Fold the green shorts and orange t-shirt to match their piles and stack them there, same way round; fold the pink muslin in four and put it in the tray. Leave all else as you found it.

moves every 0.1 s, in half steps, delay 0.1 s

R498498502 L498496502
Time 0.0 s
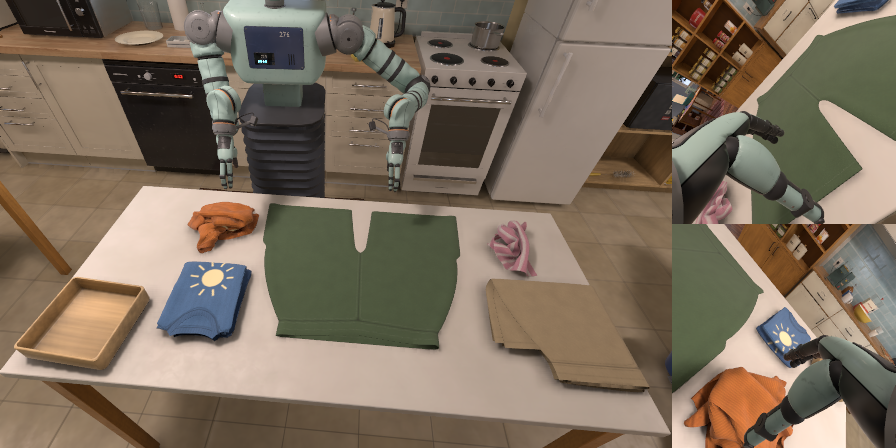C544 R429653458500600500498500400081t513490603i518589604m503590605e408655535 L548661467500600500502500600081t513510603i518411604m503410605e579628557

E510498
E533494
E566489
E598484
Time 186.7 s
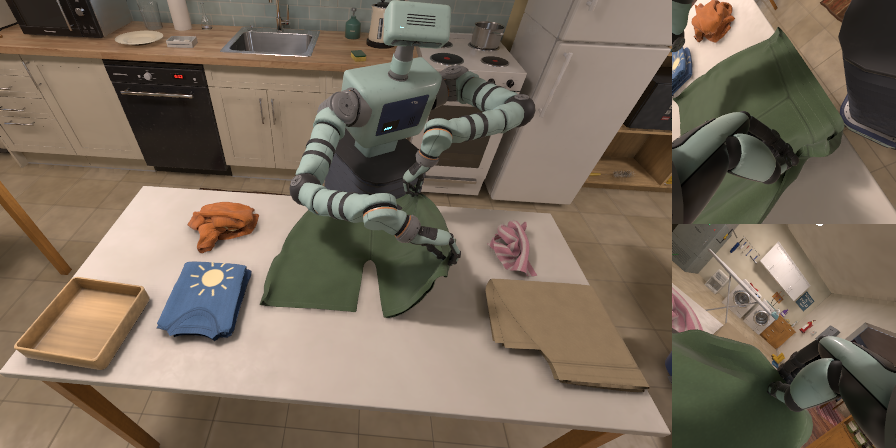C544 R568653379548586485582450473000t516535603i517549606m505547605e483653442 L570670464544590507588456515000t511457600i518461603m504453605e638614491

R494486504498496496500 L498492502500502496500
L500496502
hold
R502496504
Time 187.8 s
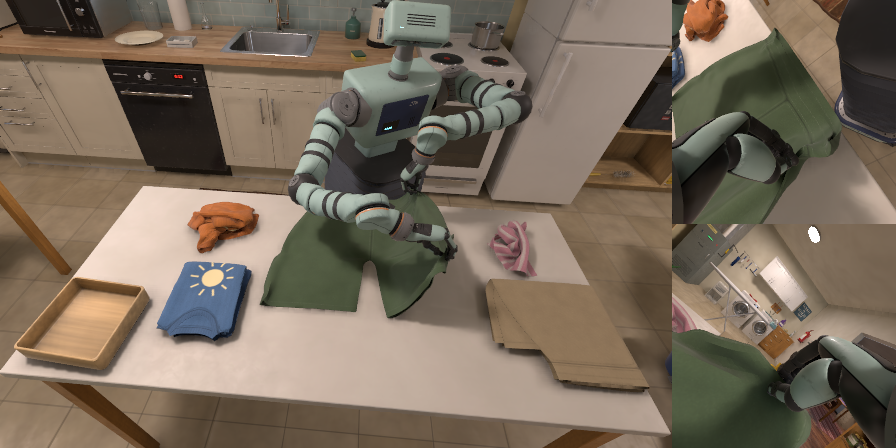C544 R567651380551585485582447476000t516535603i517549606m505547605e481653443 L569669463546589507588454513000t511457600i518461603m504453605e634613490

B482471488
B476461484
B472453480
L494498502500500498500 B469449478
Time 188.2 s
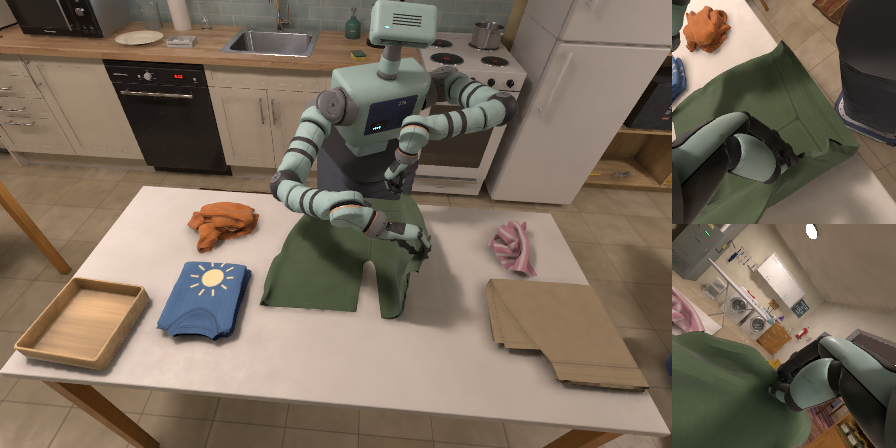C544 R543651381550585483580447473000t516535603i517549606m505547605e456653448 L549668464546589505588454510000t511457600i518461602m504453605e612612488

B469449478
B470450479
B472455481
L506496504 B477463484
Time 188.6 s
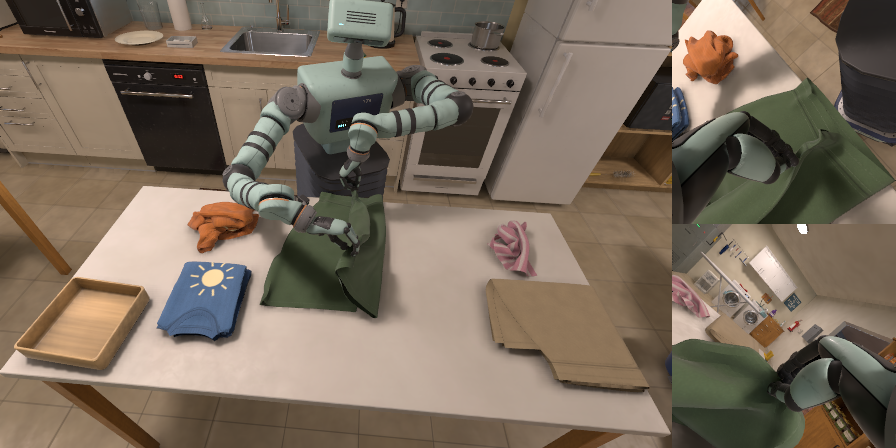C544 R505651384549585480578447468000t516535603i517549606m505547605e425653456 L516669467547588502588453504000t510457600i517462602m504454605e583613487

Lm500511494 B483472488
B490483493
hold
Li499513492
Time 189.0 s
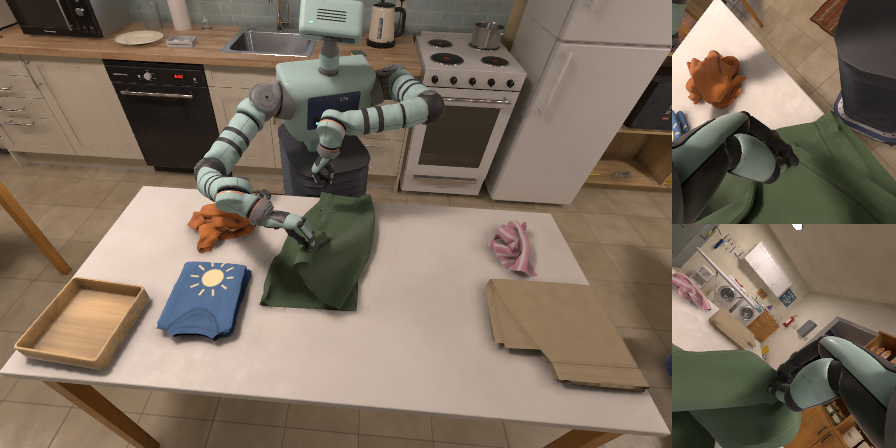C544 R487651386549585478577447465000t516535603i517549606m505547605e414653460 L501668469547588500588453501000t510456600i517462602m503455604e572613487

R506496502 Lt506481488i499512493m501510495
Lt504488493i500507497m501508497
Lt503495497i501503499m501505498
Lt501503501i500498502m501502500
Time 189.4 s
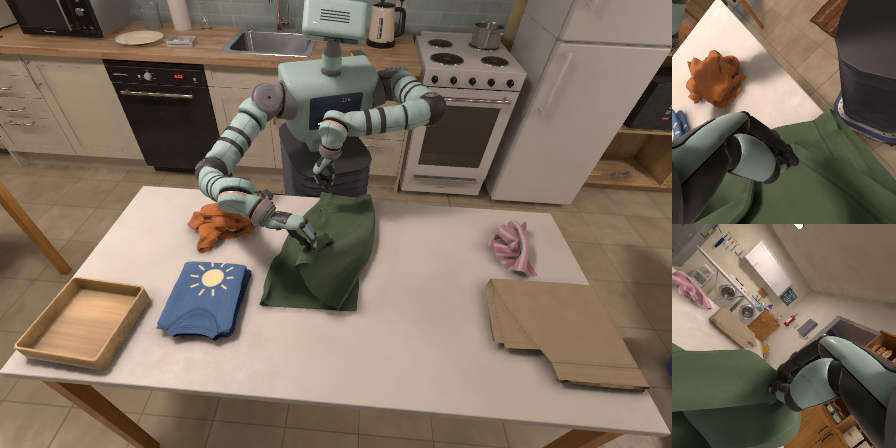C544 R489651386548585478577447465000t516535603i517549606m505547605e413653460 L502669469547588501588453501000t511456600i519462602m503455605e572613487

Lt500508502i499493503m500501500
Lt500507502
hold
Lt500505502
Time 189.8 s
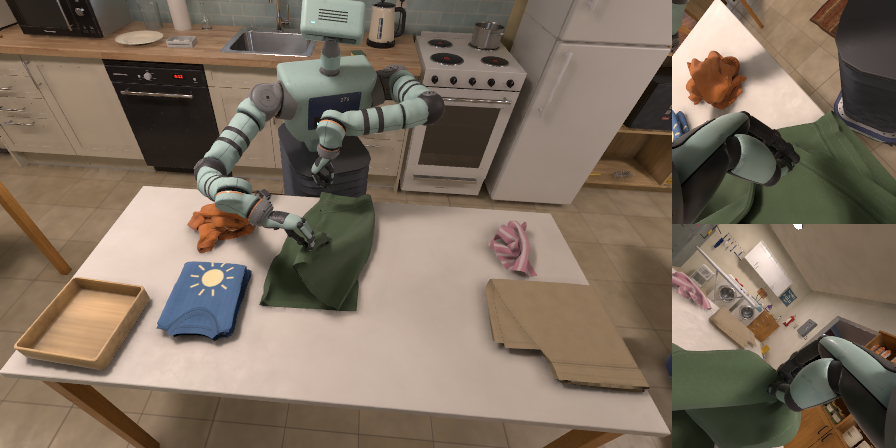C544 R488651386548585478577447465000t516535603i517549606m505547605e414653460 L502669469547588501588453501000t511460600i519458604m503455605e572613487

Li501498501
Lt500504501
Lt500506502i500501501m500503500
R500498504 L502498502t500511502i500493501m500493500
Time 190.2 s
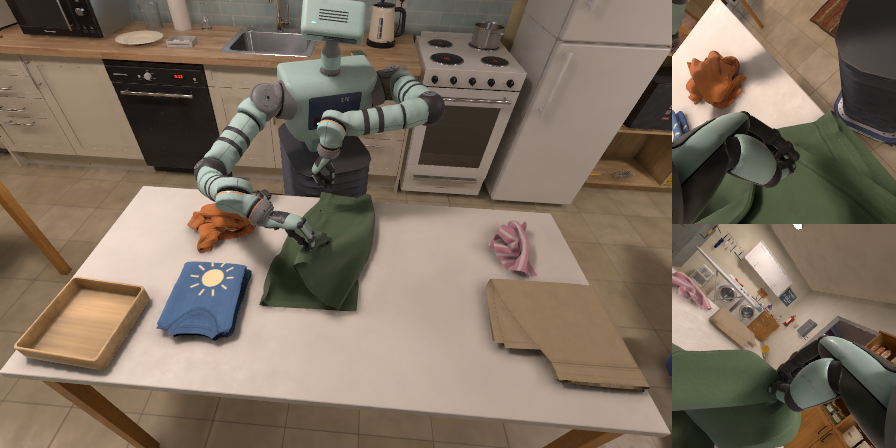C544 R488651386548585478577447465000t516535603i517549606m505547605e414653460 L502669469547588501588453501000t511463602i520456605m503456605e572613487

R494502504500496500500 L504502502500498504500t499515502i500487501m500492500
R484508505500494500500 L504506500498494508500t500518501i500482500m501486500
R476516505500492498500 L504510498499492512500t500515500i500484499m500484500
R470524506498488498500 L504514498499492514500t501510500i499490499m500487500
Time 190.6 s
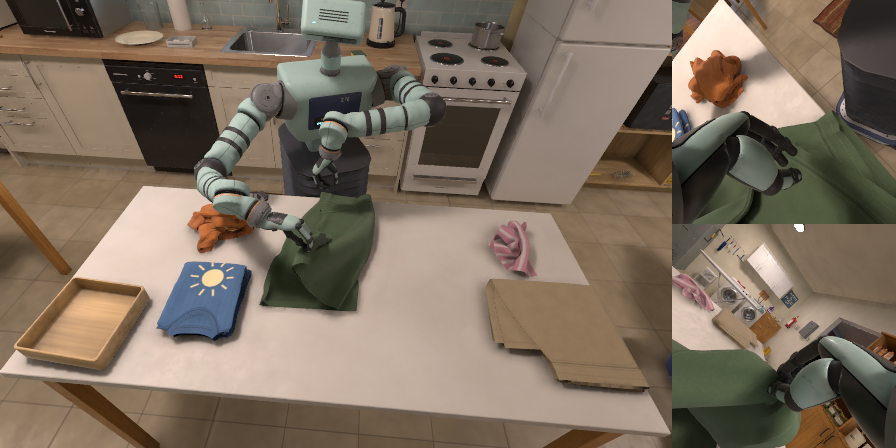C544 R486653386549585480578447468000t516535603i517549606m505547605e413654461 L502670469543590501590457504023t511479604i520442606m503446605e575615487

R468528506498486500500 L506516496497490516500
R468530508500486500500 L506516496497488518500
R470532508500484498500 L506518498499488520500i499500500
R472534508500484500500 L506518498499490518500t501500501
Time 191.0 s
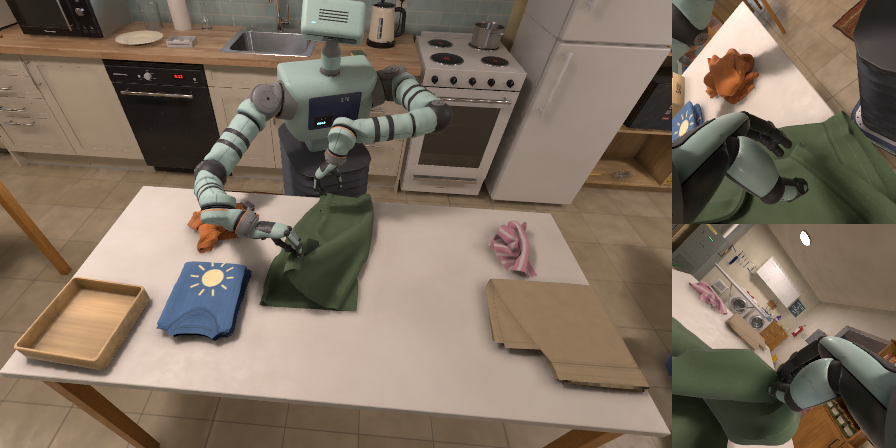C544 R478660387552584485581446476000t516535603i517549606m505547605e412658462 L503674467531595503594469512038t511486604i519435606m503435605e582622488

R474536506500486500500 L506518498497490518500
R474534506500488500500 L504516498497490516500
R476536507500490500500 L502516498497490514500
R480538507500492500500 L502516500497492512500
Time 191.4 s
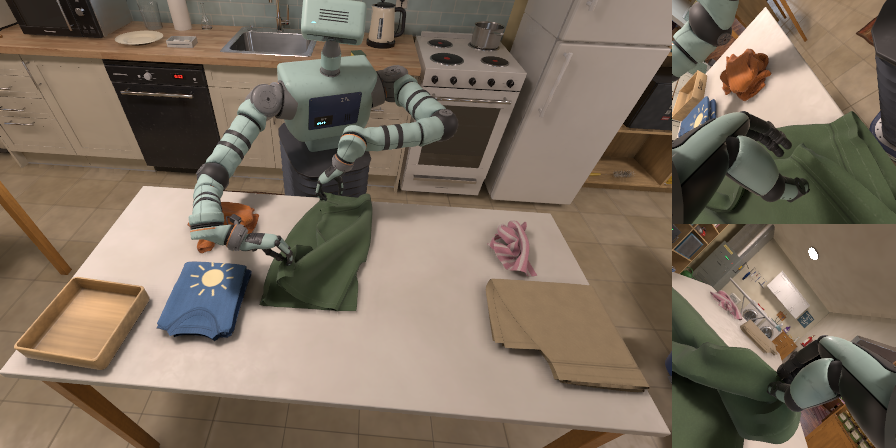C544 R472669388554584490582445485000t516535603i517549606m505547605e413660463 L503679466519598503596481520038t512486605i518435606m503435605e587630491

R480540505500492502500 L502518500497492512500
R482540505500492502500 L502518500497492512500
R484540505500492500500 L502516500497492512500
R486540505500492500500 L502514500497492512500
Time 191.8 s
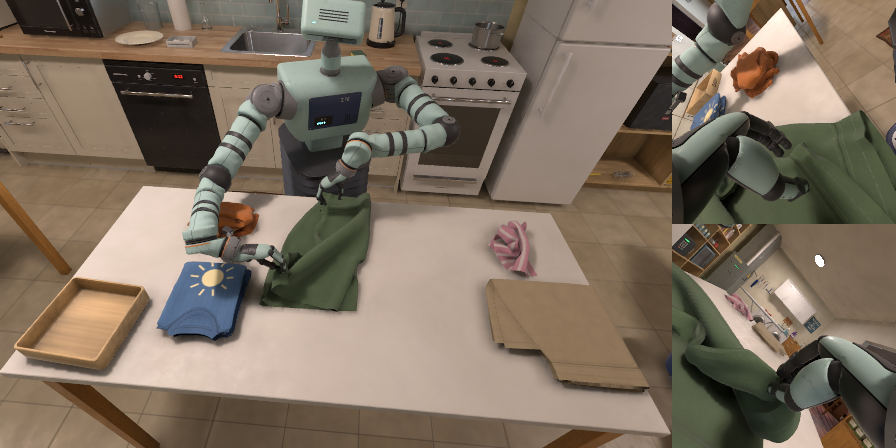C544 R468679389555584494583445490000t516535603i517549606m505547605e416662463 L503683466509600502596490526038t512486605i518435606m503435605e591636493

R488538505500492502500 L500514502497492510500
R490532507498494502500 L498512502499494510500
R492524504498496502500 L500508502498496508500
R496514504 L500504502
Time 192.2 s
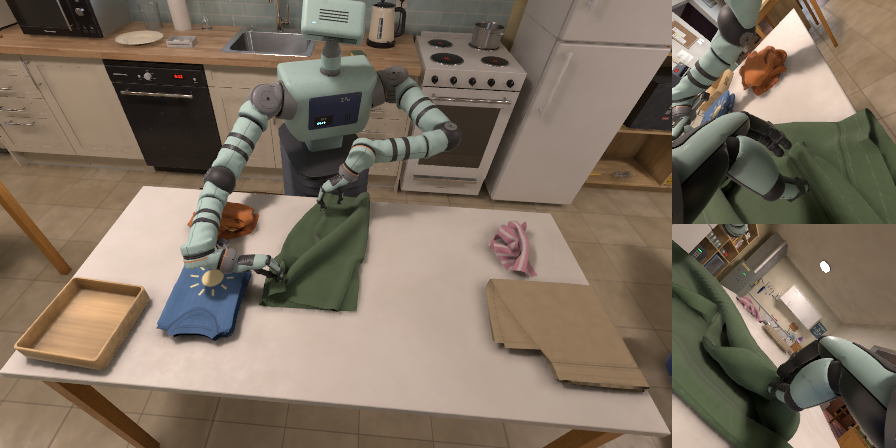C544 R465687389555584496583445495000t516535603i517549606m505546605e418662462 L502687465501600501595499531038t512486605i518435606m503435605e594641495

R500504504 L500500502498498502500
R500498504500500500500
L502496502500500500500
hold
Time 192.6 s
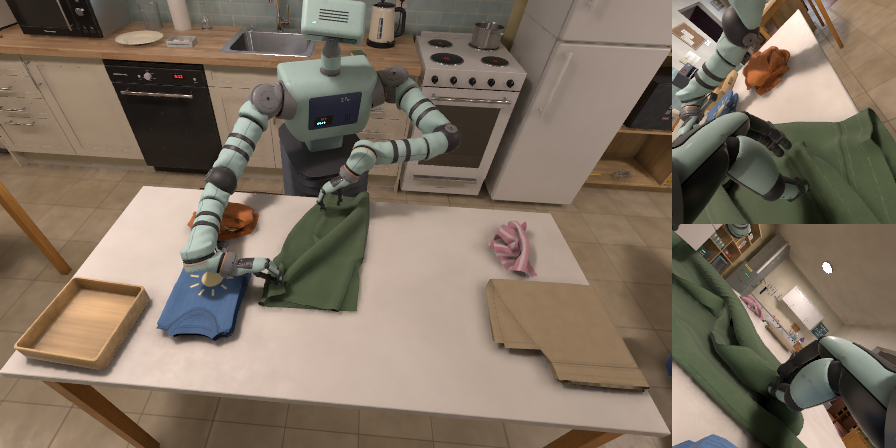C544 R465689389555584497584445495000t516535603i517549606m505546605e419662462 L502687465500600500595500532038t512486605i518435606m503435605e594642495

hold
L500502502
L500506504
L502508504
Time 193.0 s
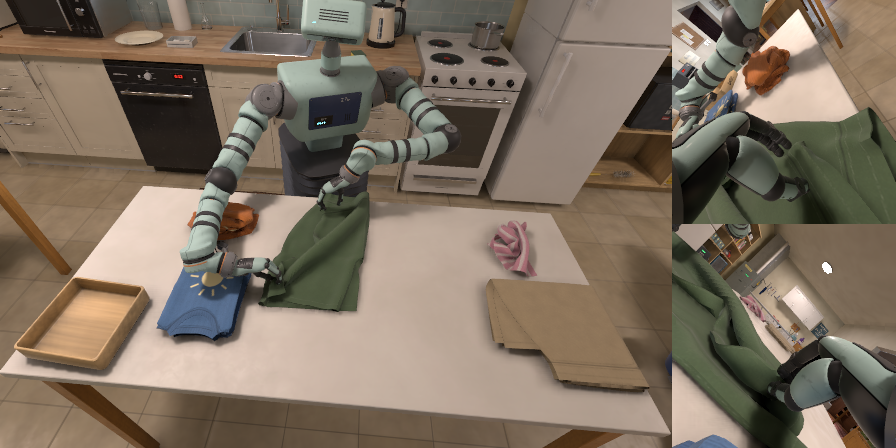C544 R465689389555584497584445495000t516535603i517549606m505546605e419662462 L502688465500600500595500532038t512486605i518435606m503435605e594643496

L502510502
L500514502
L500516504
L500516504
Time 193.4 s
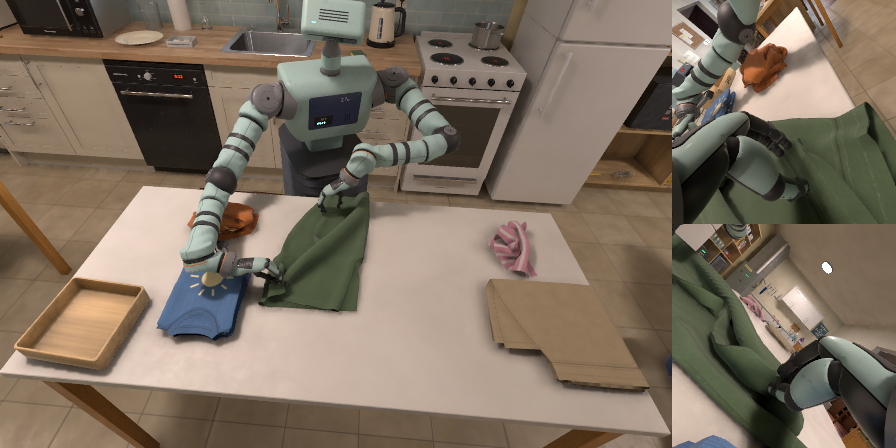C544 R465689389555584497584445495000t516535603i517549606m505546605e419662462 L502691465500600500595500532038t512486605i518435606m503435605e593645496

L500512502
L502508502
L502506502
hold
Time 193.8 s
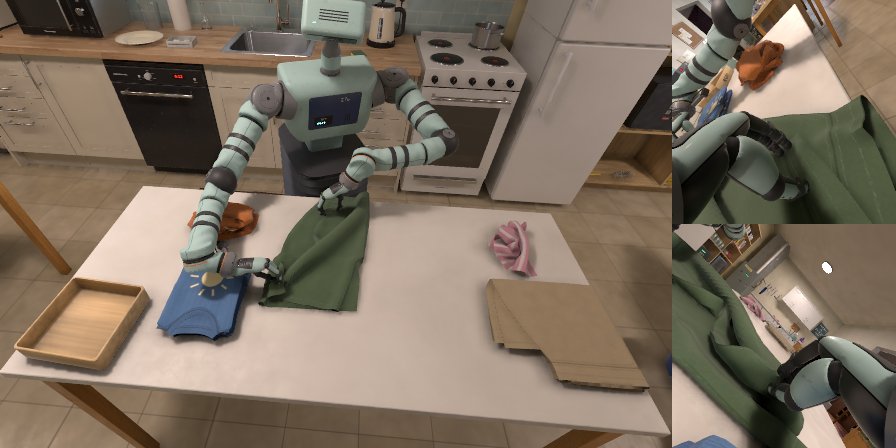C544 R465689389555584497584445495000t516535603i517549606m505546605e419662462 L502694465500600500595500532038t512486605i518435606m503435605e593647497

hold
Lt500497500i500502500m500502500
L502502502t501490499i499507499m500503500
R502496502 Lt502480496i499513498m500506499
Lt502474493i499517496m500508498
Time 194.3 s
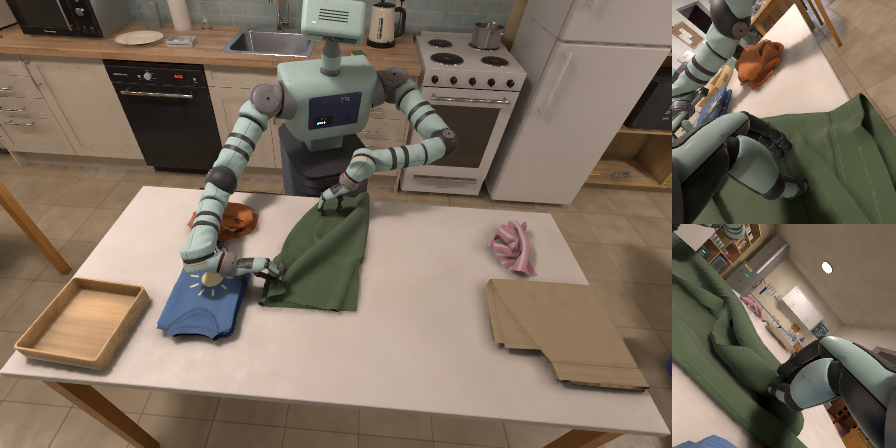C544 R465689389555584497584445495000t516535603i517549606m505546605e419662462 L502694465500600500595500532027t513479604i517440605m503438605e593647497

Lm500508498
Lt501492497i500507498m500506499
Lt500500501i500503500m500503501
Lt500503501i500502500
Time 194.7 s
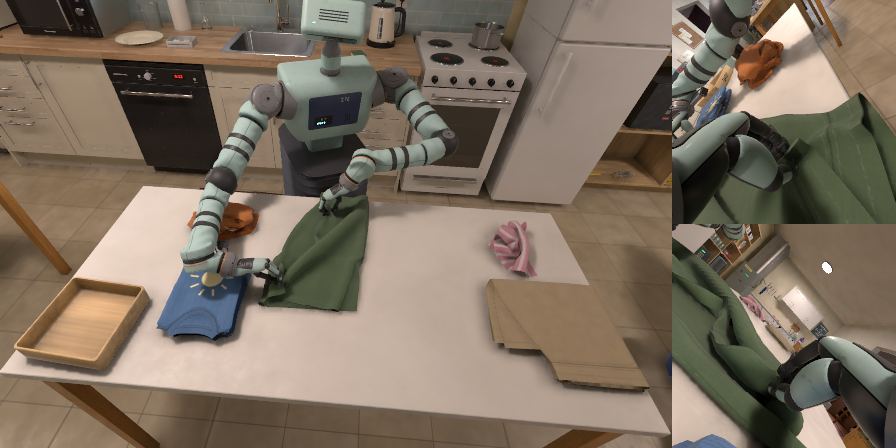C544 R465689389555584497584445495000t516535603i517549606m505546605e419662461 L502695465500600500595500532006t514466601i517448604m503445603e593647497

Lt500501501i500503500
Lt500497500i500505499m500503500
Lt500495499i500506499
Lt501486494i500512496m501507498
Lt502481491i500516494m501508497
Lt503477488i499518492m501509496
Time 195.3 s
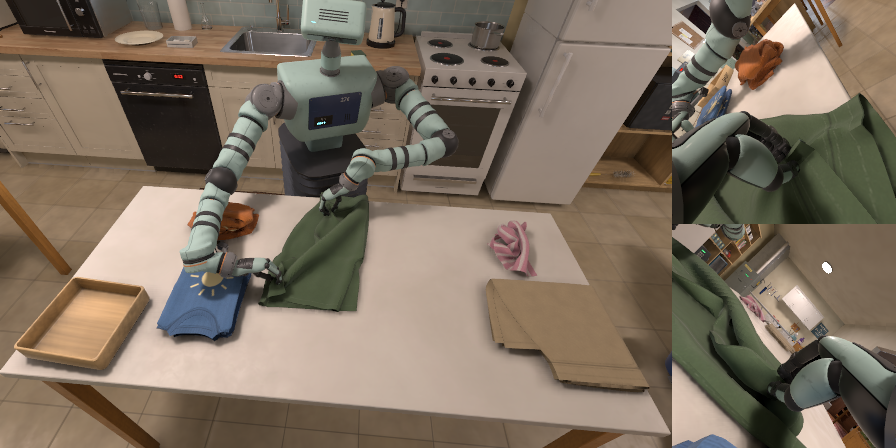C544 R465689389555584497584445495000t516535603i517549606m505546605e419662461 L502695465500600500595500532004t514466602i518450604m504449604e593647497

Lt503477488i499518492m500509497
Lt503476487i499519491
Li502520491m500508497
Lm500509496
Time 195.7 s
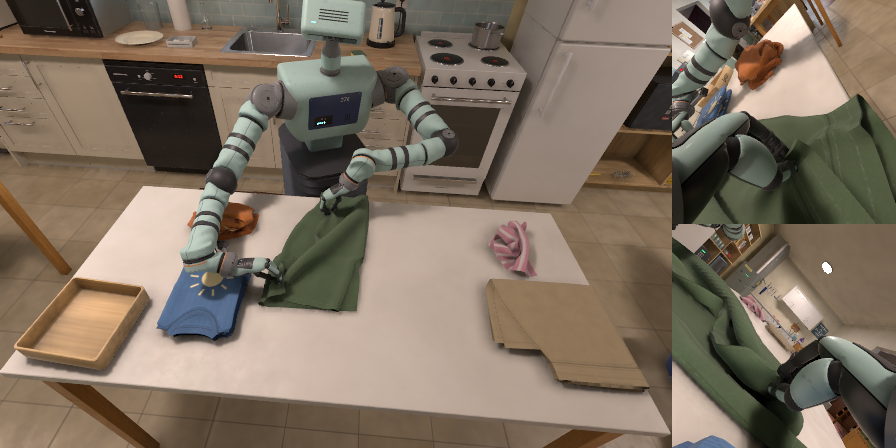C544 R465689389555584497584445495000t516535603i517549606m505546605e419662461 L502694465500600500595500532002t513465602i514450604m504451604e593647497

Lt504476487i502521491
Lt503475486
hold
Li501521490m501509496
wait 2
L502494504t503474486
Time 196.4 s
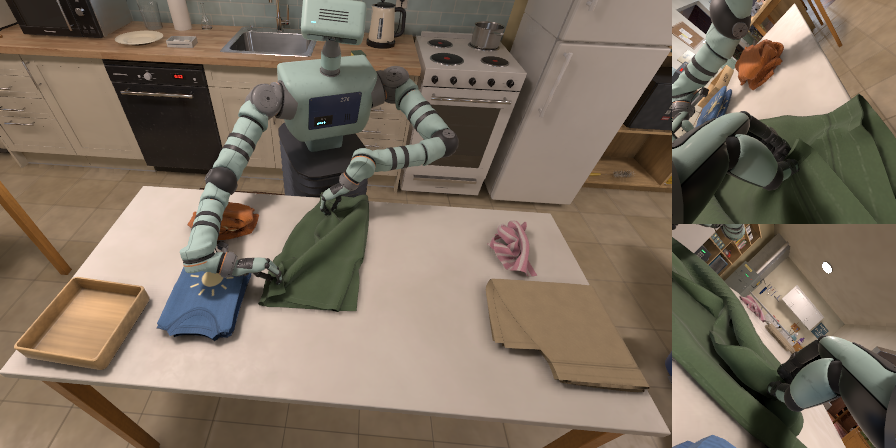C544 R465689389555584497584445495000t516535603i517549606m505546605e419662461 L502694465500600500595500532001t514465602i517451605m504452604e593647497

R502492504 L502486506500502500500
R502490504 L504476506500504500500
R504490504 L504470508500504500500i499522489m500510496
R504490504 L503474512500506500500
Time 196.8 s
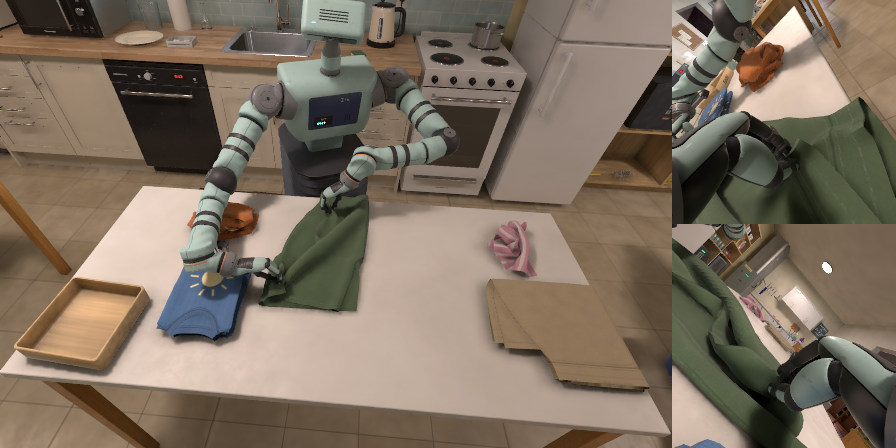C544 R465688389555584497584445495000t516535603i517549606m505546605e419662462 L503691465500600500595500531001t515465602i518451605m504451604e594644496

R502492504 L503482514500508500500t503474485
R500492504 L503490516500512500500t503473485
R500492504 L501494520500516500500
L500496526500518500500
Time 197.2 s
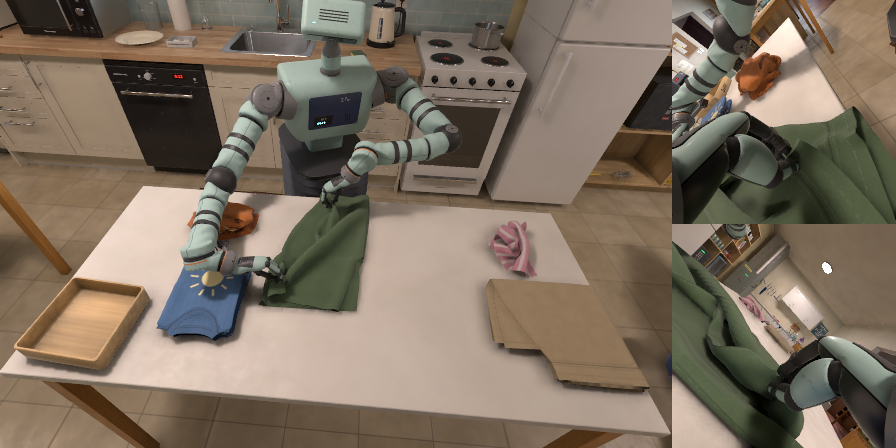C544 R466687389555584497584445495000t516535603i517549606m505546605e418662462 L503688468500600500597500523001t515465602i517451605m503452604e595643496

R502494504 L498498530500518500500i499523489
R502492504 L498498534500518500500
L498498538500518500500
L496498540500518500500t502472484m501510495
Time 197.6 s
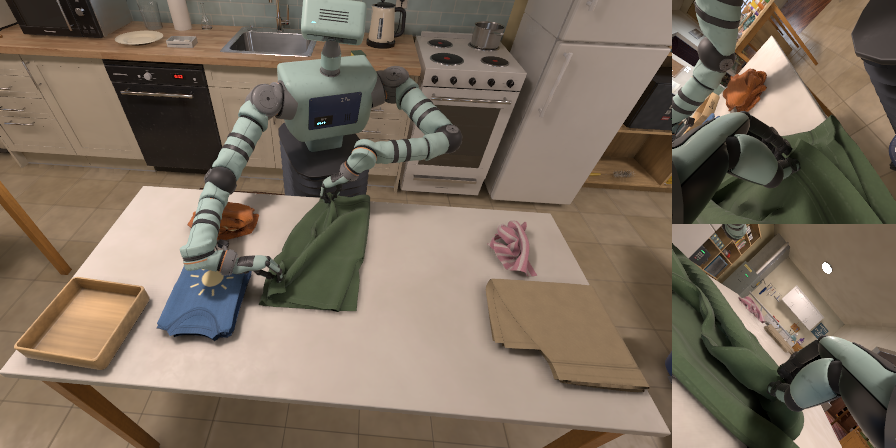C544 R466687389555584497584445495000t516535603i517549606m505546605e418662462 L503688475500600500600500510000t515465603i518451605m503453604e596643497

L496496538502516500500
L498496530502512500500
L497498522500508500500
L499498514
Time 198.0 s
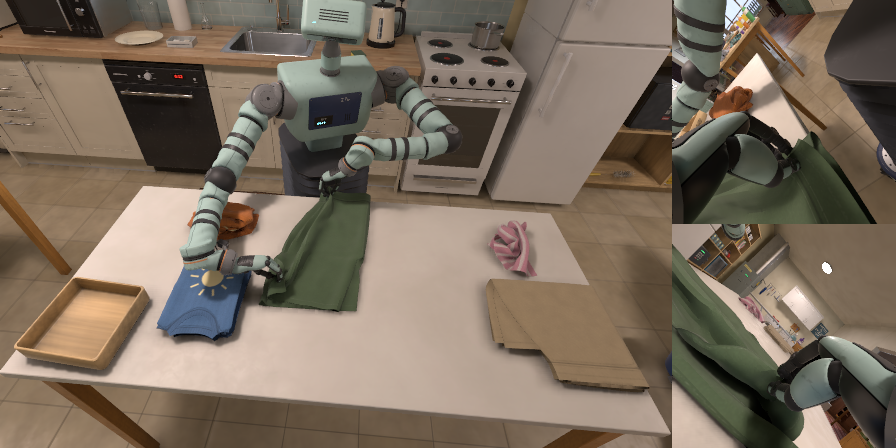C544 R466687389555584497584445495000t516535603i517549606m505546605e418662462 L502688481500600500600500499000t515465603i518451605m502453604e595644497

hold
hold
hold
R500502502 L500506504
R498508502 L500512504
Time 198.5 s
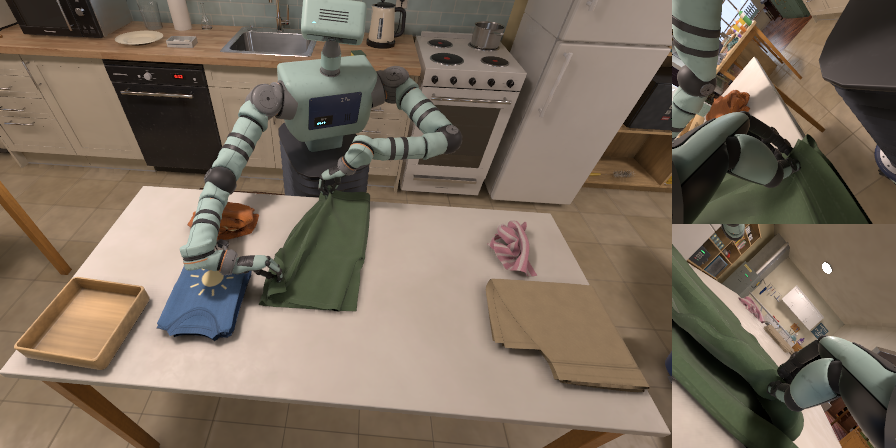C544 R466687389555584497584445495000t516535603i517549606m505546605e419662461 L501689482500600500600500498000t515465603i518451605m502453604e595644497

R498510504 L502514504
R500508504 L502514504
R500504504 L500508504
hold
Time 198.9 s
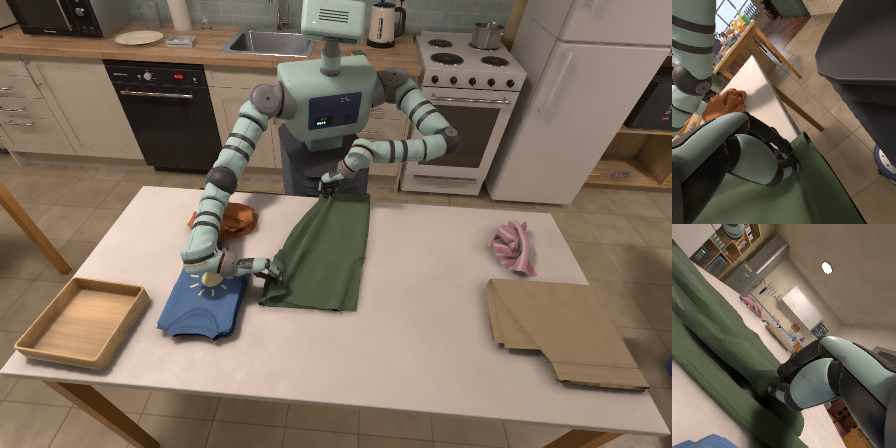C544 R465690389555584497584445495000t516535603i517549606m505546605e419662462 L501692483500600500600500498000t515465603i518451605m502453604e595646497

hold
hold
Rt501524487i499480490m499492495 Lt501476487i499520491m502507497
Rt498506497i500494497m499503499 Lt499493497i499506497m501497500
R500494502t497485502i500512500m499516501 L500498502t498514501i500490500m501486501
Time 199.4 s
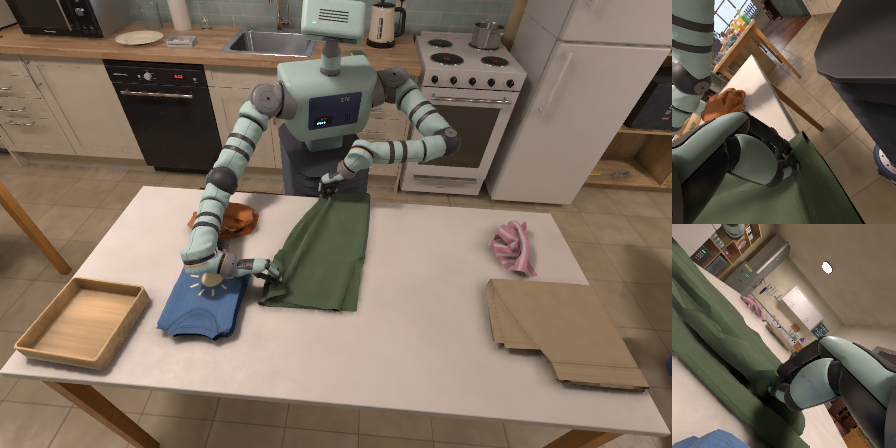C544 R465690389555584497584445495000t516535603i518549605m503547605e419662462 L501692483500600500600500498001t515465603i516451605m503452604e595646497

Rt497477502i500518500 Lt498522502i502484500m500486501
Rt497474501i500520500m500517500 Lt498524502i502482500m500483501
Rt499485501i500511500m500509500 Lt499515501i501489500m500491500
Rt500495500i500503500 Lt500505500i500497500m500496500
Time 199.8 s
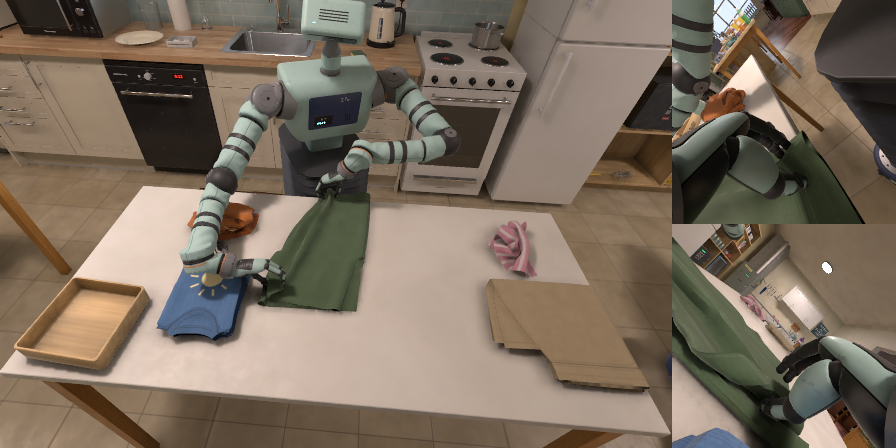C544 R465690389555584497584445495042t513512604i518568605m503566605e419662461 L501692483500600500600500498040t513487605i518434605m503434605e595646497

Ri500499500
Rt500501500
Lt500499500
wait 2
R500494504 L498498504
hold
R500494504 L498496502
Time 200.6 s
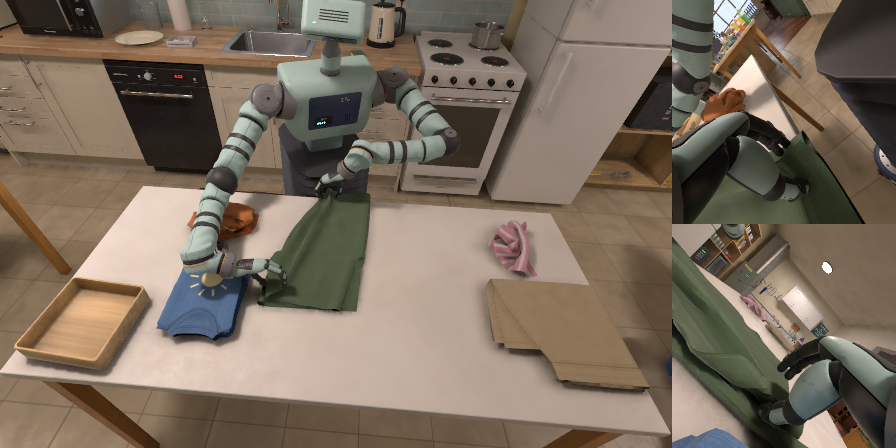C544 R465689389555584497584445495042t513512605i518567605m503567605e419662461 L501692483500600500600500498040t513487605i518434605m503434605e595647497

hold
R500494504
L498498504
R500494504
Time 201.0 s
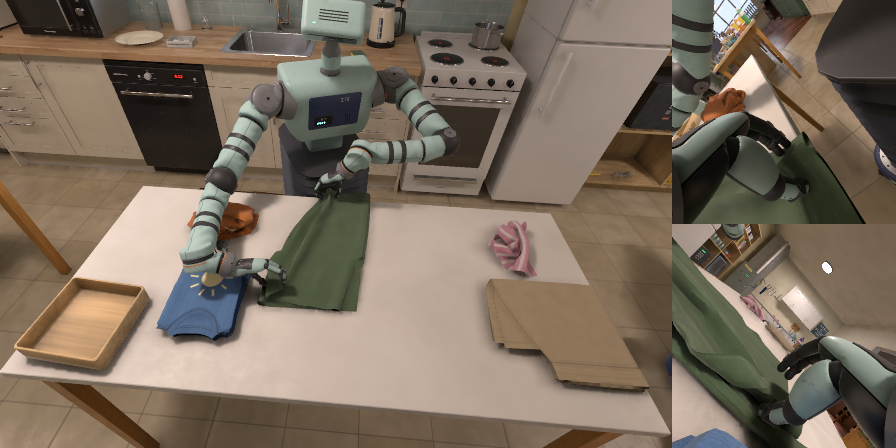C544 R465689389555584497584445495042t513512605i518567605m503567605e419662461 L501692483500600500600500498040t513487605i518434605m503434605e594646497

R500492504 L498496502
hold
hold
hold
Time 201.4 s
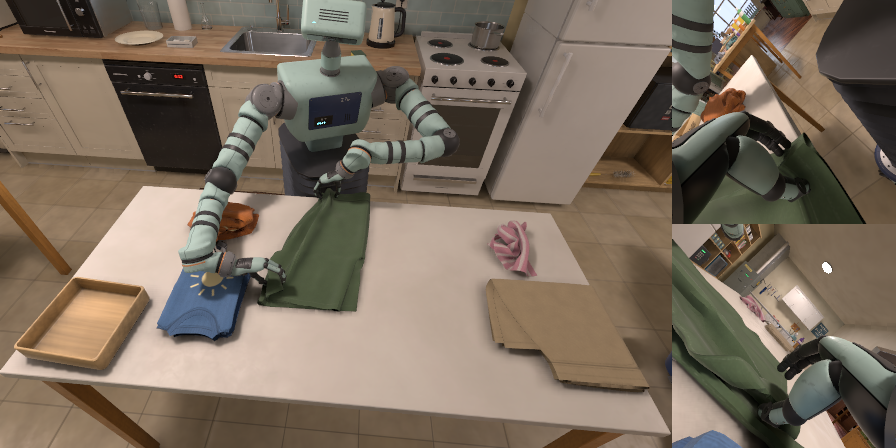C544 R464689389555584497584445495042t513512605i518567605m503567605e419662462 L500692483500600500600500498040t513487605i518434605m503434605e594646497

hold
R498484504500500506500 L500486504
R496470504501500510500 L500474504
R494458504501500516500 L500462502
R492452506501500522500 L500454500
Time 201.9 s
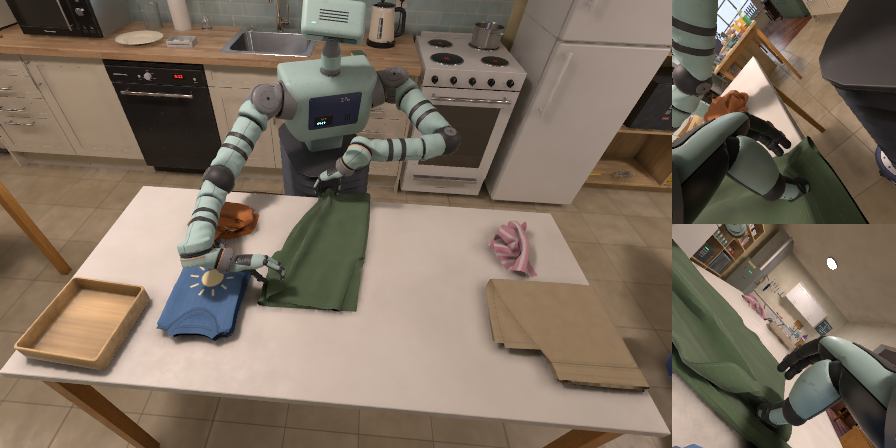C544 R463684389548588497587452495042t513512605i518567605m503567605e416659461 L500687483500600500600500498040t513487605i518434605m503434605e594643496

R490454507501500522500 L502456500500494500500
R488462509501502522500 L504462500500488500500
R486468509503504520500 L510468495500482500500
R487472511503504516500 L516472493500476500500
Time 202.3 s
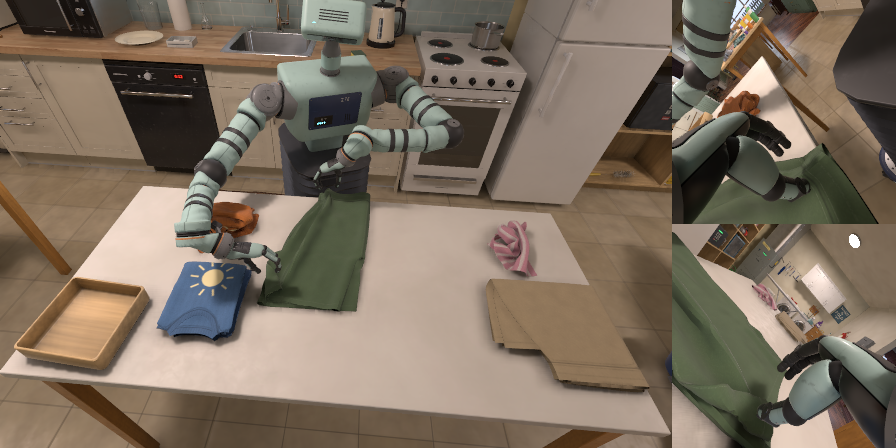C544 R460676390533594498594467493042t513512605i518567605m503567605e412654461 L501679482500600500600500507040t513487605i518434605m503434605e595636495

R489476513501504514500 L523474489500474500500
R487480515501506514500 L531476486500472500500
R487480517503506514500 L537478482500472500500
R487482517503506514500 L545478477500474500500
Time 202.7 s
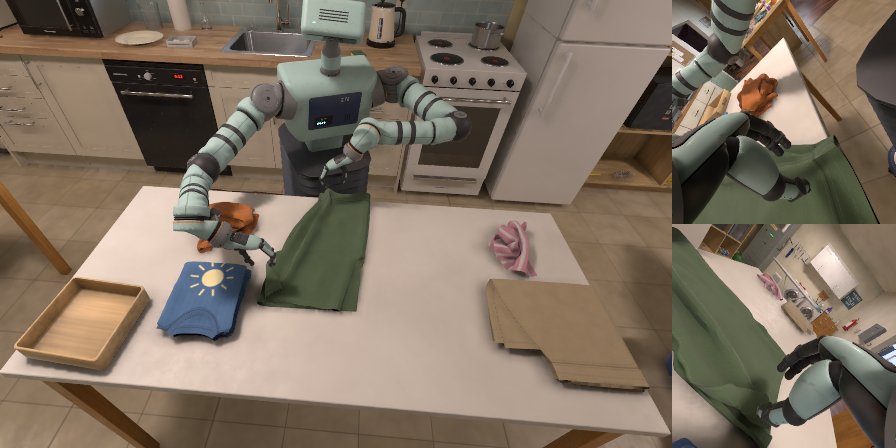C544 R457672393522597498597478489042t513512605i518567605m503567605e407650463 L507675478500600500596500527040t513487605i518434605m503434605e601631498

R487484519503504516500 L553482473498474500500
R487486521503504516500 L558484471498472500500e538494530
R487486521501506514500e479480509 L564486466500472500500
R487488523501506514500 L568488464500474500500
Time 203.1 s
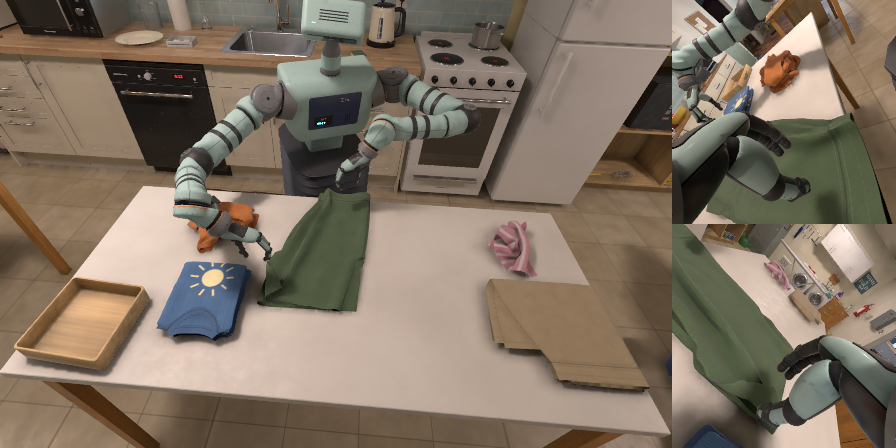C544 R453670397511599498598489484042t513512605i518567605m503567605e402646465 L520671471500600500588500547040t513487605i518434605m503434605e610629505

R487492523503504514500 L566492466500476500500
R489494523503504512500 L562494468500478498500
R491494519502502508500 L551494473500482498500
R493496512500502506500 L537496482500488500500
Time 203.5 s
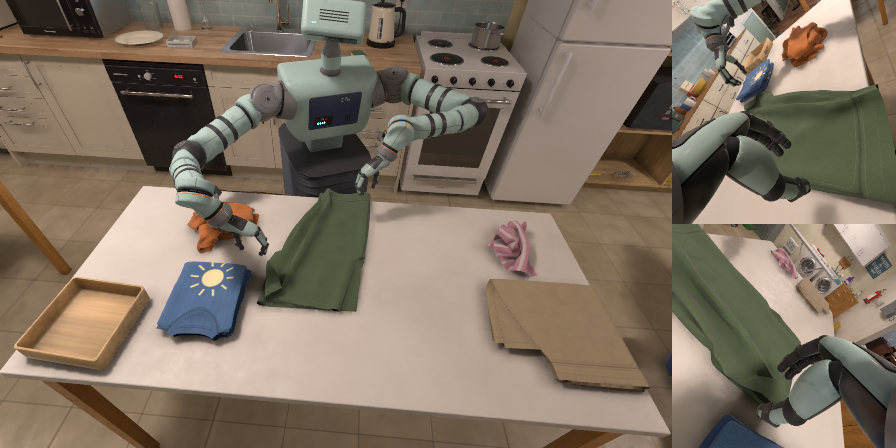C544 R450669401502600499598498481042t513512605i518567605m503567605e398643467 L533670464500600500580500561040t513487605i518434605m503434605e617627512

L521498491500494500500
R500496504
R500496504
hold
hold
